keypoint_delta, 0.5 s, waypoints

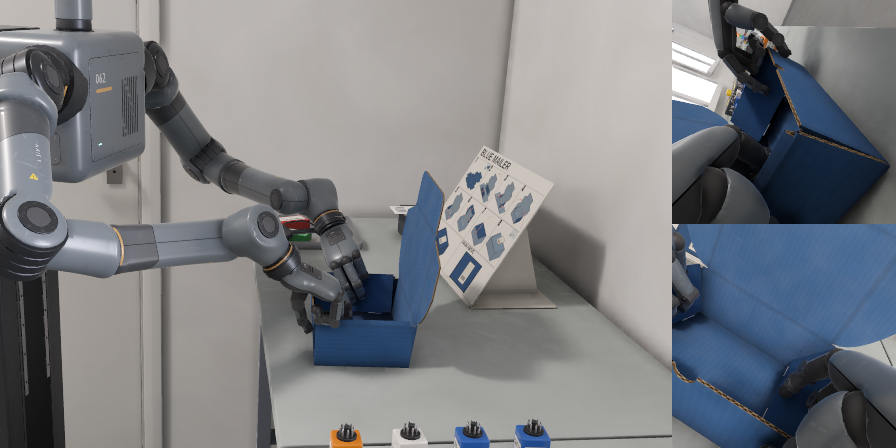R -1 542 1288, 4 98 17, 100 -5 8, 24, tips 23 30 123, 28 97 124, 6 44 73, -13 40 66. L 65 559 1500, 46 89 -7, -11 13 99, 18, tips 16 -29 123, 25 -64 123, 6 -63 123, -14 -43 56. Base. Camera 600, 1 27 96, 100 -5 0

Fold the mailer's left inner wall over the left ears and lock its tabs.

R500515500500499505491501505t500500498i500500500m500500501r500500500 L502501496495500490492506524t505464484i499510497m500512495r500500501
